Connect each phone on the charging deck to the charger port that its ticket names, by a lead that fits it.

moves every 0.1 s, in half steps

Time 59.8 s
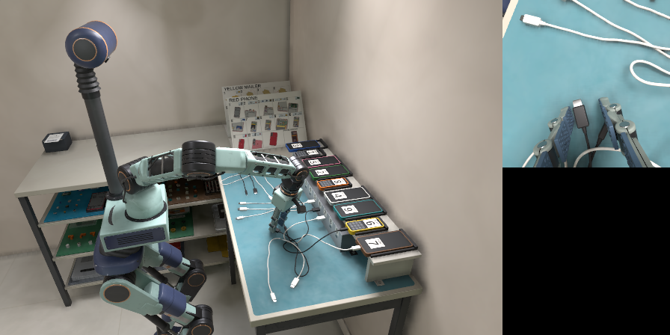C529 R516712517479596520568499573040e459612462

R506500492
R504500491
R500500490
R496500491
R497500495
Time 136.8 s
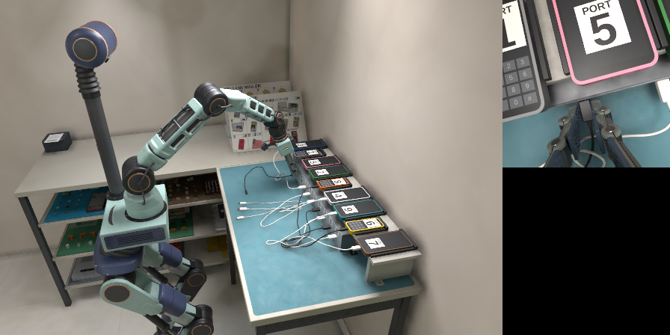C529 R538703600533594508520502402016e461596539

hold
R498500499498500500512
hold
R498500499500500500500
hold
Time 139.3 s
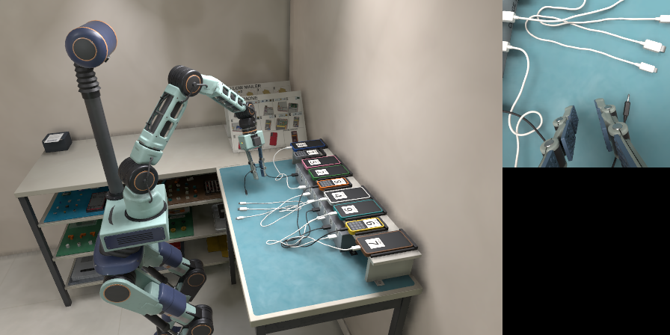C529 R497697587517595472414501450028e439582550

R438512482500560502500
R438516482500552500500
R442522483500542500500
R462526487500524502500
R482528494
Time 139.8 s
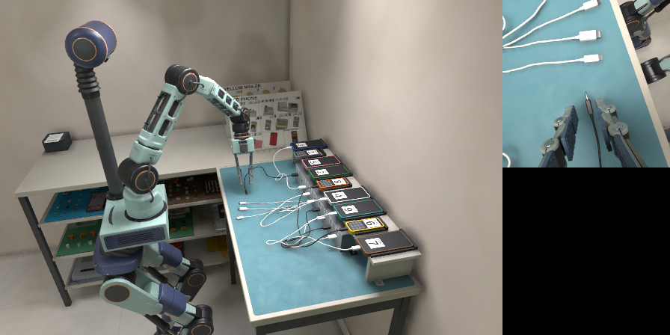C529 R484703582505595468401500485028e436582552

R496518499
R500506500498500500500
hold
hold
R500506500500500500492
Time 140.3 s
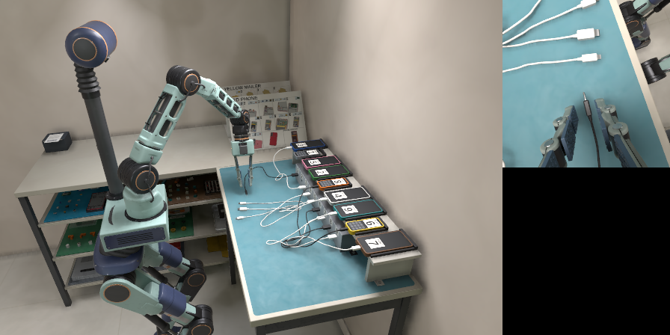C529 R483705582505595468401500485028e437583553

R500514500
R500528500
R500536500
R500530500502500500500
R498518500
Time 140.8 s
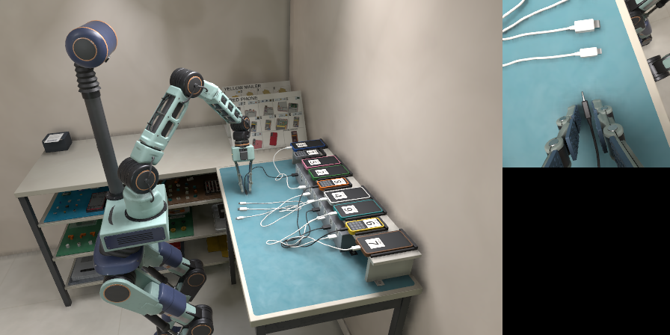C529 R483712582505595468401500485020e439585555

R500510500
hold
hold
R500498500500500500490
R498498500500500500480
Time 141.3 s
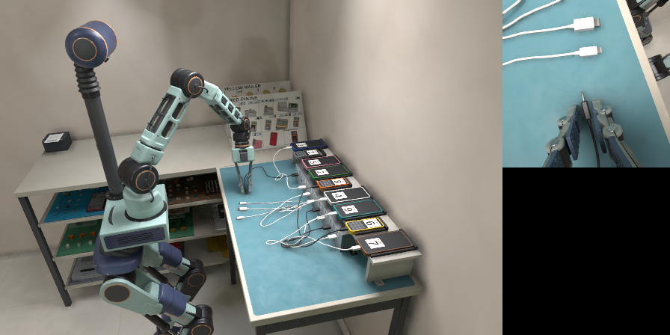C529 R483712582505595468401500485015e439586556

hold
hold
hold
hold
R500486500
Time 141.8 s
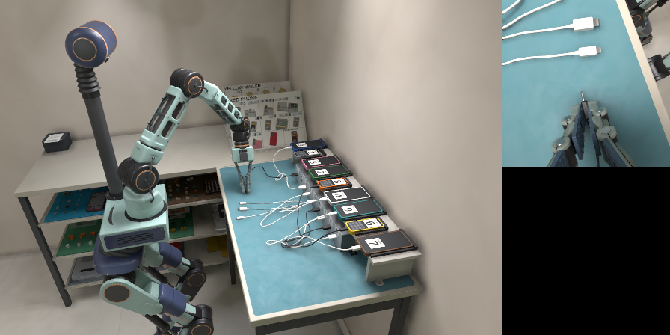C529 R483712582505595468401500485008e439586556

R502470500500498500500
R510450506500488500500
R520440514500474500500
R534444522500460500500
R547458530500448500500
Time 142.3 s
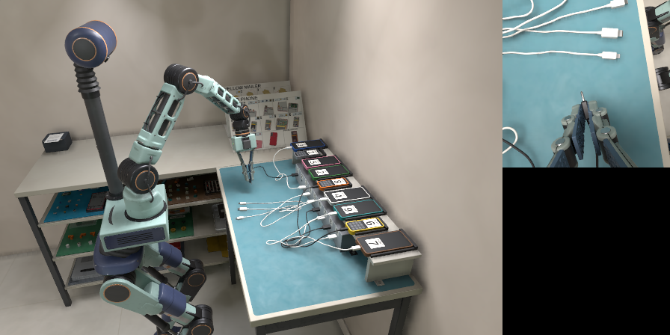C529 R489698586512595471408500462008e435581551

R551472531498442500500e510500489
R551478531498440499500e511500487
R549480533500438498500
R547482534502438500500
R547482532502438500500
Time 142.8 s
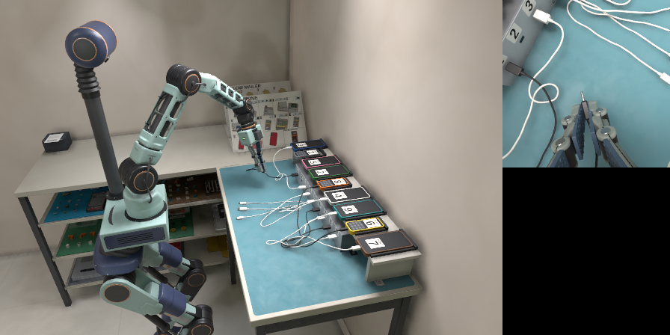C529 R502693595527595482443500418008e438581548

R549482531500438498500
R547482534500440498500
R550482535500438500500
R552480535500440500500
R554480534502444500500
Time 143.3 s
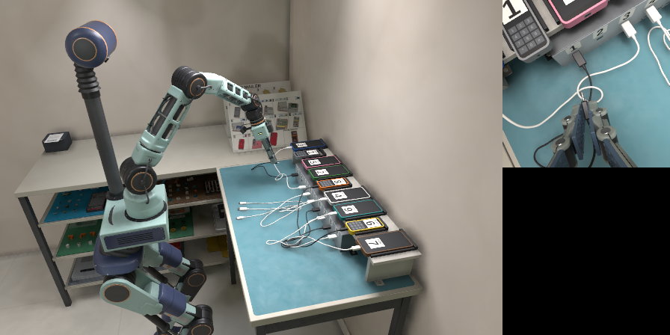C529 R516687604533594499497500400008e443582543

R560482535501452498500
R562486532501462498500
R549496523500480500500
R535500510
R517502504
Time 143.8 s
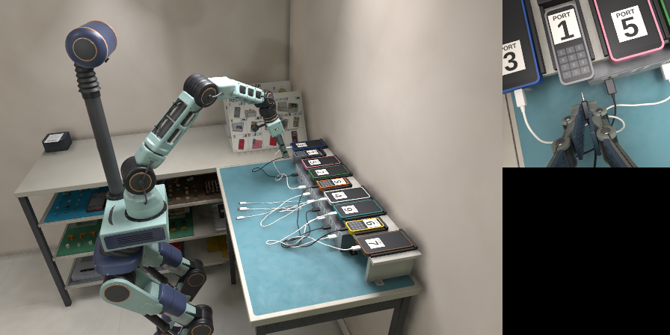C529 R529685610533594507519501402008e452589542

hold
R500500500501498498500
hold
R500500500500500500500
hold
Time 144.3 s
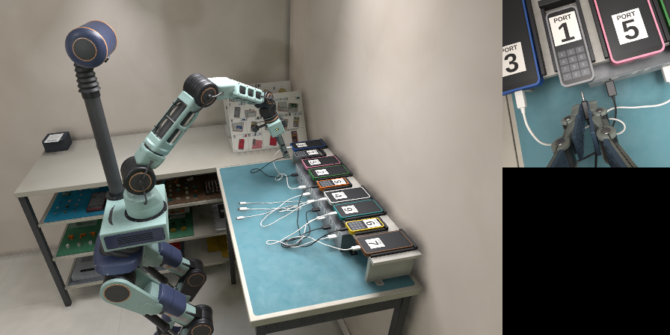C529 R529685610534594508520501402008e453589542

hold
R505500503
R511500503
R516500504
R515498502
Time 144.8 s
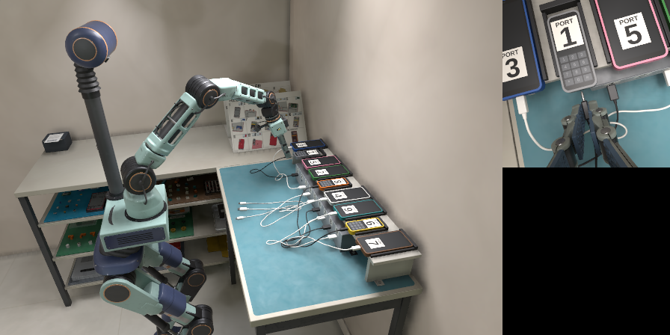C529 R532685611533594508520501402008e454590543

R515500502
R515500502
R517500504
R516500504
R516500504
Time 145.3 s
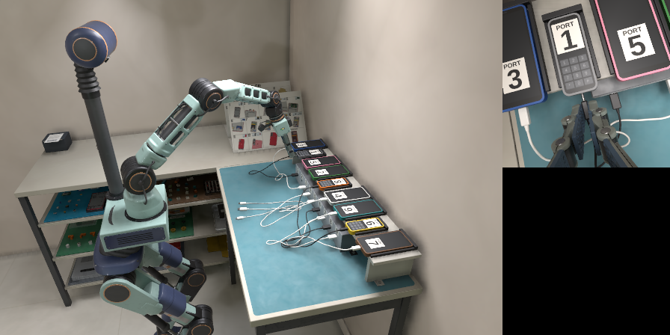C529 R536685612533594508520501402008e456593544

R515500502
R517498504
R517500504
R519500503e512514499
R522500505
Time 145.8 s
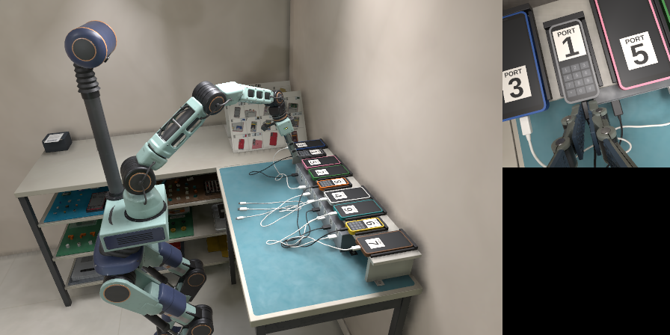C529 R539685613532594507520501402008e459597545

R519500503
R519500503
R513500503
R504500501
R502500500
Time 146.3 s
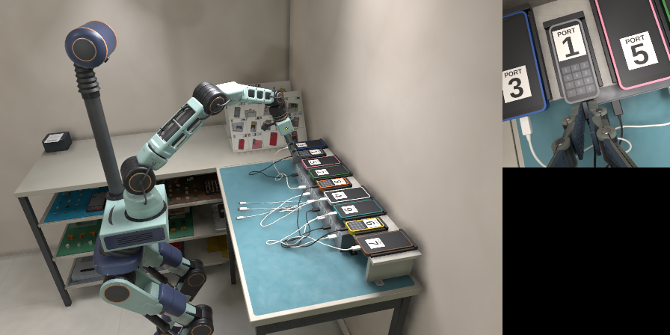C529 R539685613533594507520501402008e459597545

R500500500
hold
hold
R502500500500500500520
hold
hold
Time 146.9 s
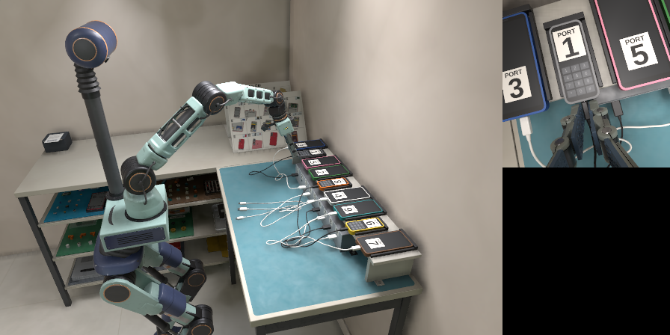C529 R539685613533594508520501402014e459596544

hold
hold
hold
R496492501
R492478500
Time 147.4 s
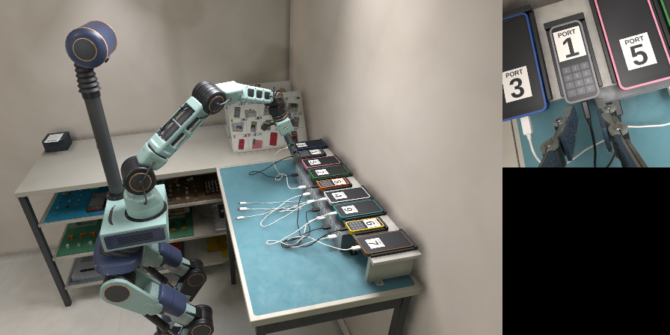C529 R538684613533594508520501402028e458596544

R479466489500496500500
R462460472500488500500
R453468458500474500500
R451492450500456500500
R454512448500446502500
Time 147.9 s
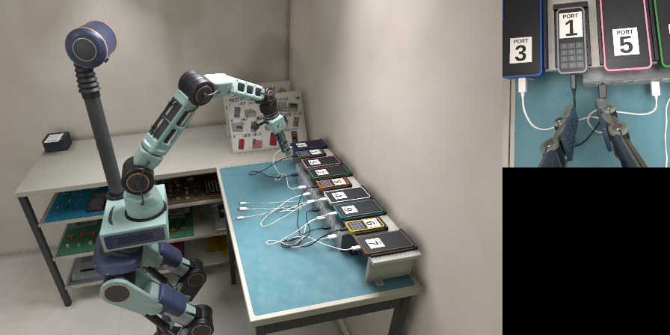C529 R527678603531594516544501410028e451584532

R459518450500440502500
R462518456500438502500e505492420
R463518458499436502500e513502419
R465518457498434500500e518512421
R465518459500434500500
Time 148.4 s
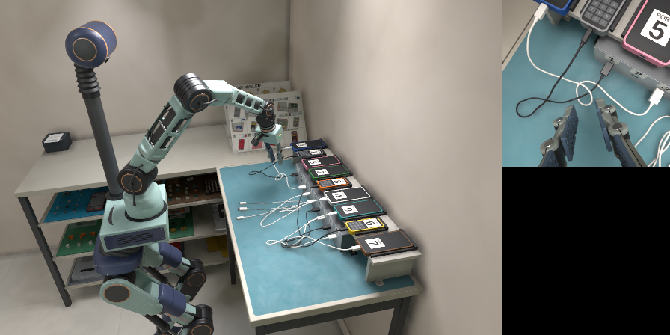C529 R517682591518594530587500451028e451581511

R466516461500434502500
R466516463500434502500
R468516463500434502500
R468516461500432500500
R468516463500432500500
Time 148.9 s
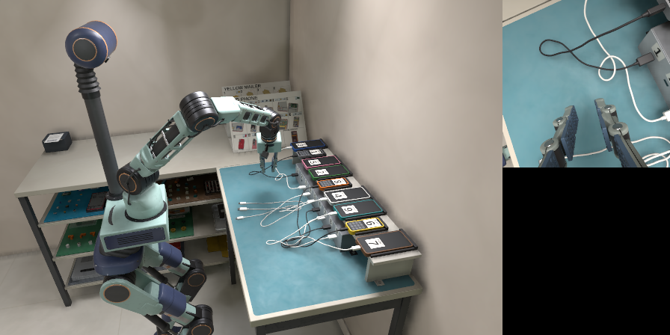C529 R508686580497593535599499511028e458590493

R468516461498432500500
R470516460498434500500e526546465
R466518461500434502500
R465518459500434502500
R465516459500434500500
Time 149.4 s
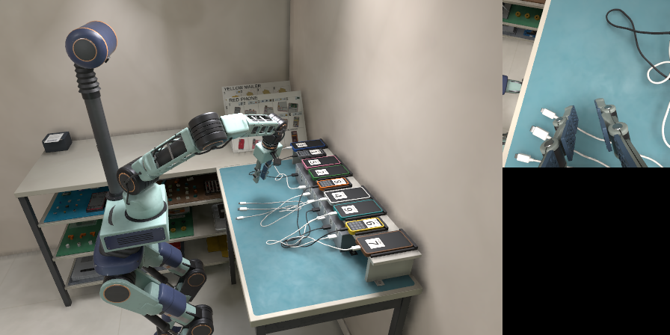C529 R499691569477593527574499568028e464601483

R465518457500434500500
R464518455500436500500
R463520451498438500500
R459520450498438500500
R459524450500442500500e503520481
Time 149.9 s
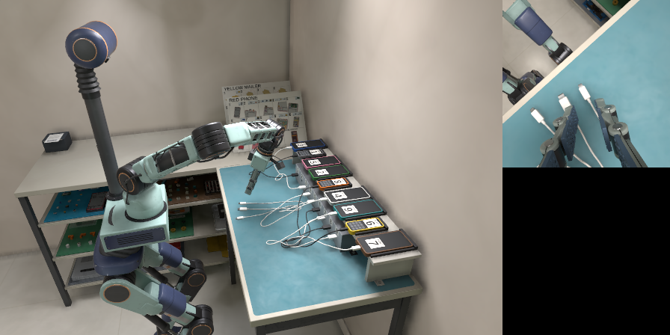C529 R489696556467594509523499597028e466607479

R461530450500450500500
R470532462498464500500
R483530480
R494524493500496502500
R500512498
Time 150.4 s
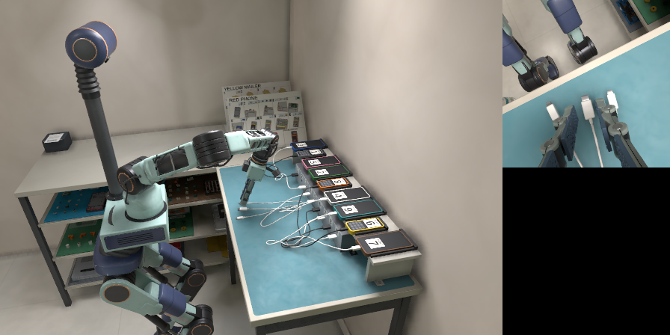C529 R483704549465594501501499600028e467611475

hold
R500500500
hold
R500504500
R500510500
R500520500500500498500
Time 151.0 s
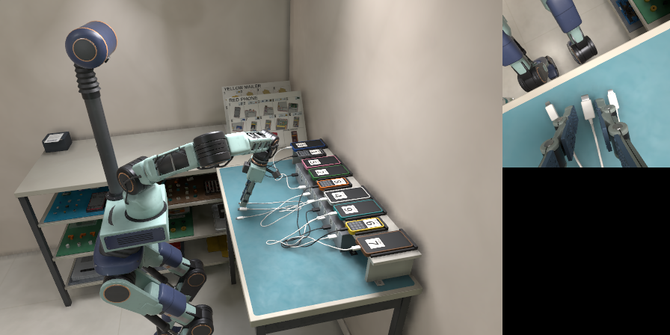C529 R483705549465594501502499600028e467611475

R500532500
R498534500500500498500
R500526500
R500514500
hold
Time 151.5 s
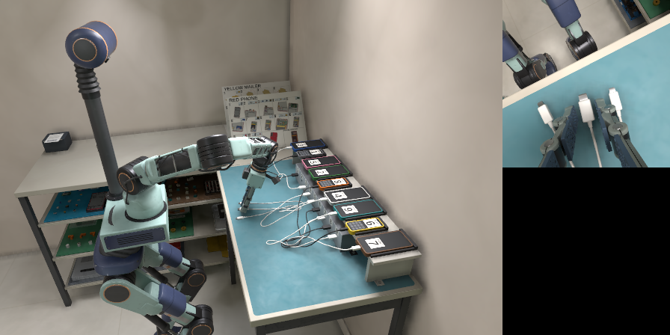C529 R483712549466594501502499600028e469614476

hold
R500500500500500500472
hold
hold
hold
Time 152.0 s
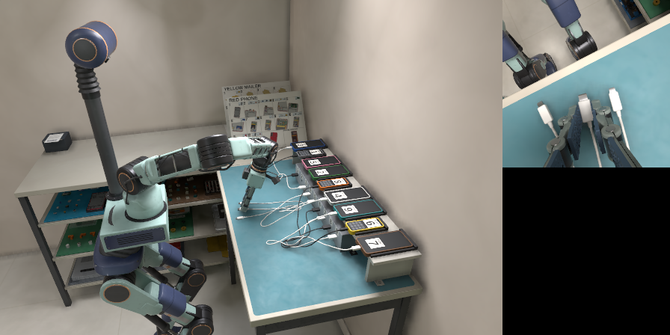C529 R483712549466594501502499600016e469614476

hold
hold
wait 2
R500486500
R502472501500502500500
R508456506500514500500
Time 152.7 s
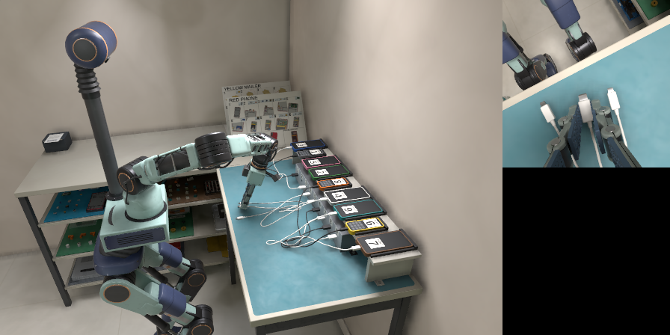C529 R484708549466594502503499600016e468612476

R515448513500528500500e486478495
R528452520500542500500e489482497
R538466530500554502500
R543480533500560502500
R541486531500562500500
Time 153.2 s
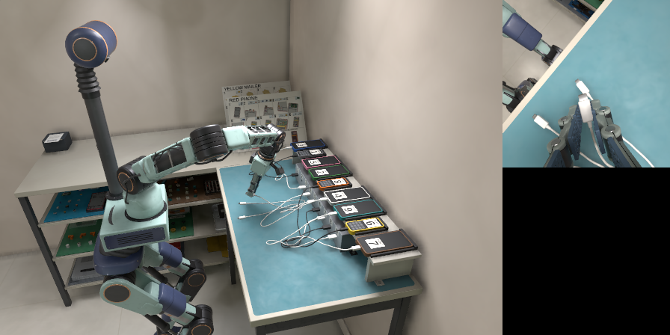C529 R493698556470594517548500588016e465607476

R538490530500564498500
R540492527500564498500
R538492528502564500500
R538492528502564500500
R535494526500564498500e483472515
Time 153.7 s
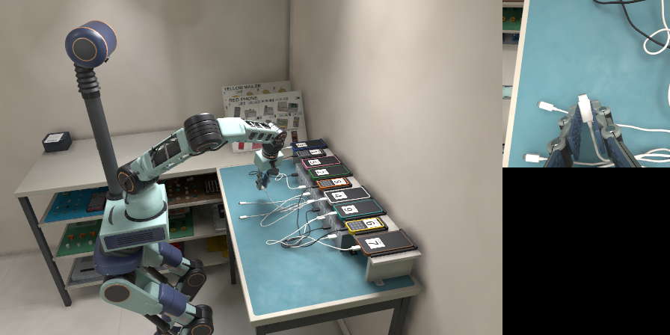C529 R503696564485594531590500544016e461600479

R535494526500566500500e482468521
R535492524500566500500e481462530
R537492524500566500500
R535494524500564498500
R534494522500564498500
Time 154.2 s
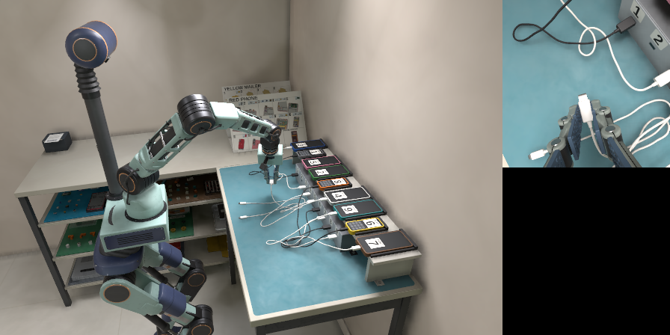C529 R513694571506594534599500484016e456590488

R535492524500564500500
R537492524500564500500
R539492523500564500500
R537492526500564498500
R540496527500564498500
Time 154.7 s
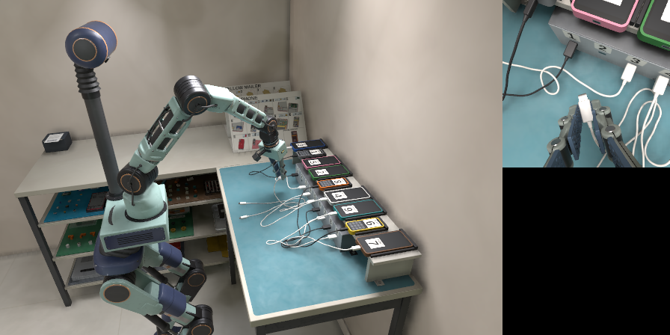C529 R523692578524594526572501431016e452582507

R542498529500564498500
R544504528500564500500
R544512526500560500500
R536532520500552498500
R526548512500540498500
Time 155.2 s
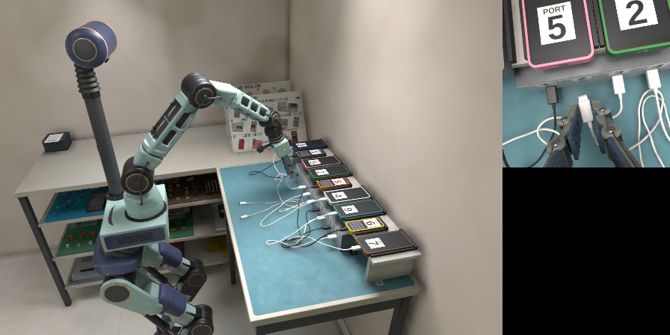C529 R534697585533594510526501403016e453585528

R518544506500522498500e522526530
R515532501500508500500e521520509
R508518498
hold
hold
hold
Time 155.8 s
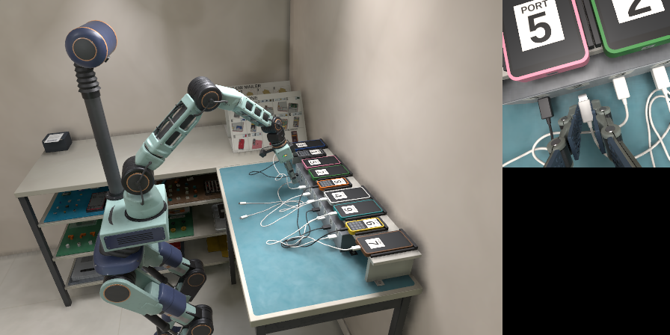C529 R536703585534594508520501402016e457589533

R504498501
R511498501
R513500503
R513500503
R513500503500500498500
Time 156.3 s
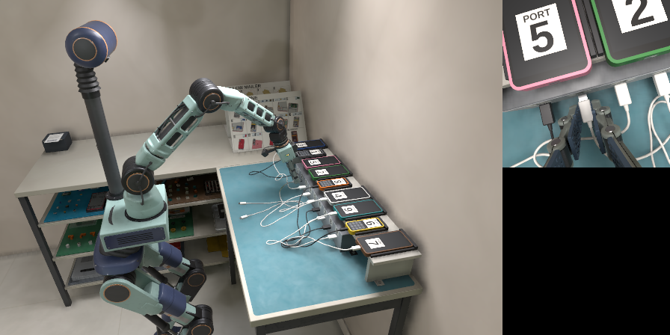C529 R539703586533594508520501402016e458590533

R513500503
R515500502
R519500503
R524500504
R528500503
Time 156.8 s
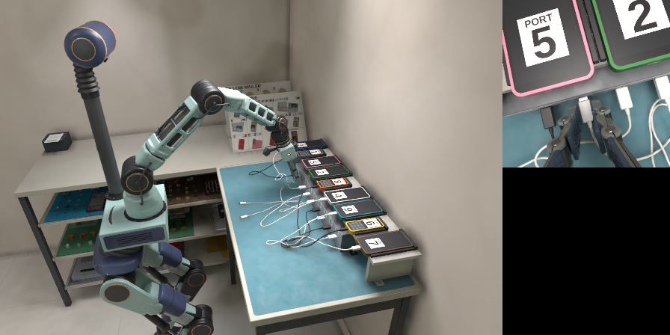C529 R540703586532594507520500402016e460592533

R528500505
R521500503
R513500501
R506500499
R500500498
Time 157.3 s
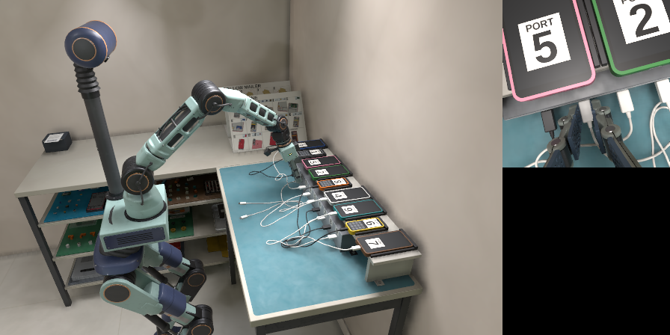C529 R541703586533594507520501402016e460592533

R498500499
hold
hold
R498500499500500500512
hold
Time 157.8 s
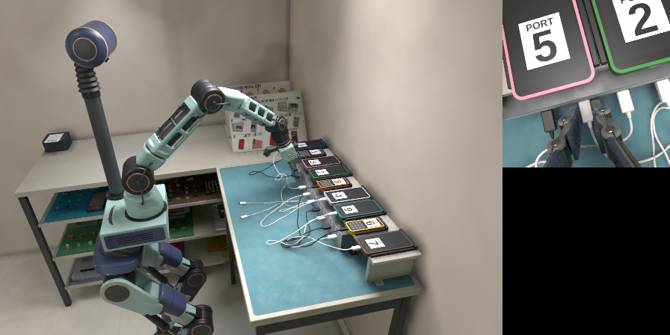C529 R541703586534594508519501402017e459591533

hold
hold
R498492500
R494478500
R482464494500494500500
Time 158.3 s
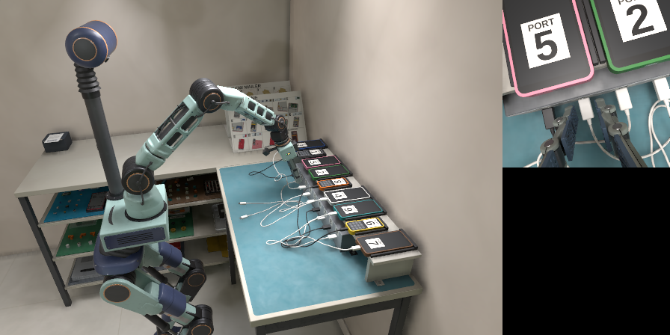C529 R540701586534594508519501402028e458590533

R462456487500484500500
R448460482500470500500
R448478480500452500500
R451496477500436502500
R453504479500432502500
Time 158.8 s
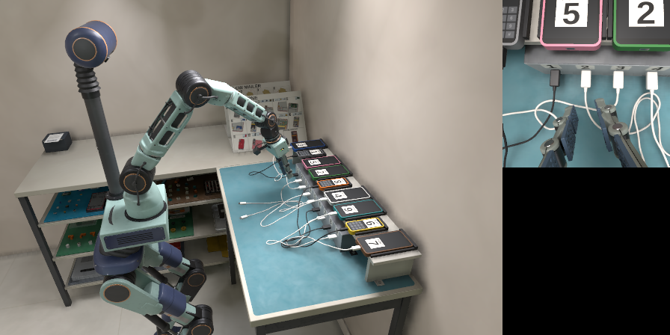C529 R527693581530593519553500415028e451581519

R458504481500432502500e514512414
R459506483500430502500e522522412
R463506482500428502500e524530416
R463506484500430500500e526538423
R463506484500430500500
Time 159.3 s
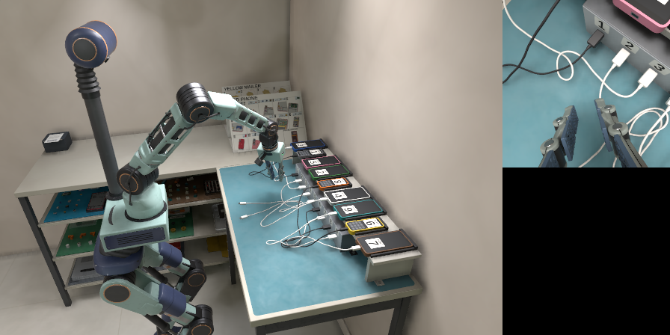C529 R516694576513593533594499465028e455586497

R463506484500430502500
R465506484500430502500
R465506482500428500500
R465506482500428500500
R463506484498428500500
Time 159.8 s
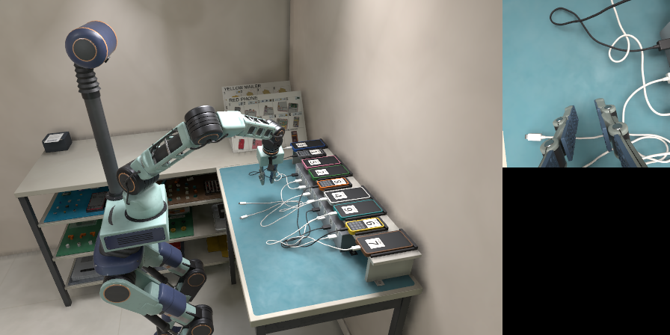C529 R506695571490593534595499531028e462598484

R465506482498430500500
R463506482500430500500
R460506481500430502500e524536496
R460508481498430500500e523534501
R460508479500432500500e518524506
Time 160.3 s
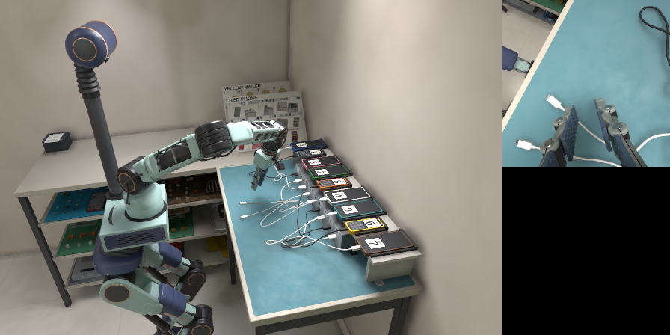C529 R496697566472594520555499583028e468608482

R455508478500434500500e512516507
R455510476498436500500
R453516477498440500500
R462522481500458500500
R479526489500480502500
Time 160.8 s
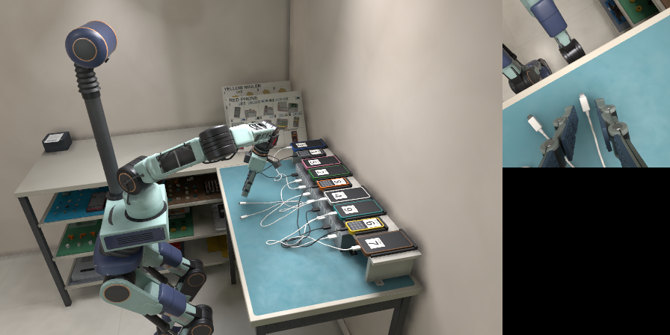C529 R484701560466594502503499600028e470611483

R490522494
R498512499
hold
hold
R500506502500500500496
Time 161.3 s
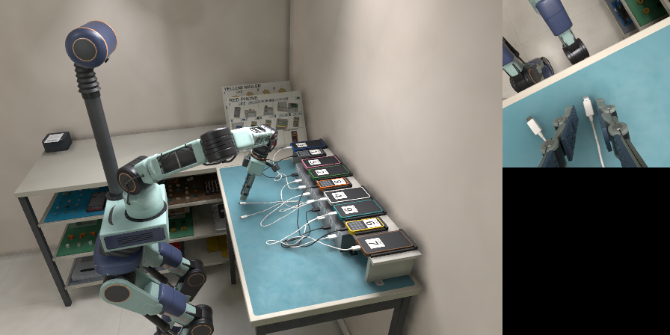C529 R483704559465594501501499600028e471612483

R500514502
R500528502500502498500
R500534500
R500530500
R500520500
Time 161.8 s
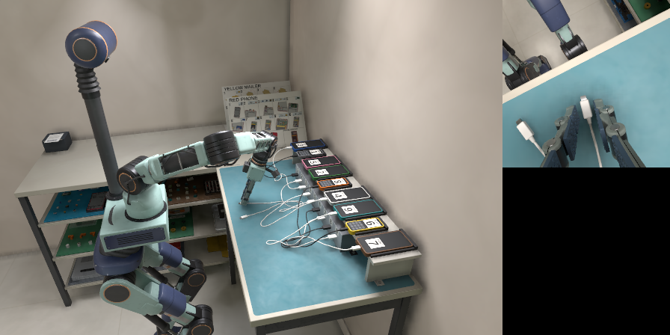C529 R483711560466594501502500600024e473615484

R500510500
hold
hold
R500500500500500500476
hold
hold
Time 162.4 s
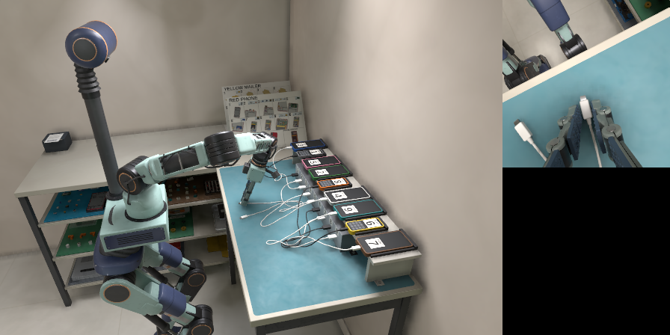C529 R483712560466594501502500600013e473615484

hold
hold
hold
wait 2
R500484500
R502468501500504500500e492490494
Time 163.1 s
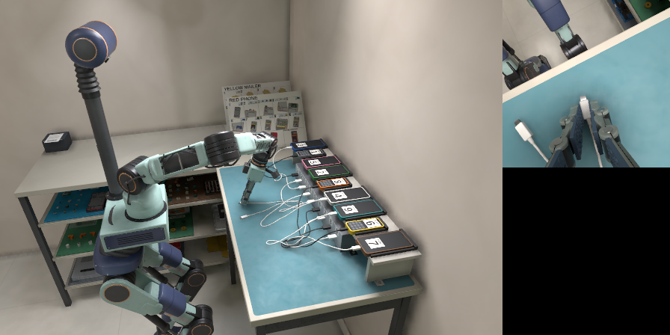C529 R483711560466594501502500600012e473615484

R509454502500518500500
R519446503500532500500
R532450504500548500500
R541464506500560500500
R545474505500568502500
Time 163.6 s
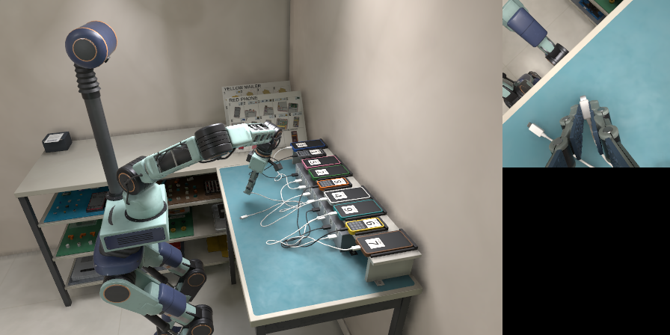C529 R490698561469594513537500593012e467608481

R543482508500568500500
R545486507500568500500e478478485
R543486506500568500500e476476487
R542488504500568500500e473468492
R541488506500570498500e471462501
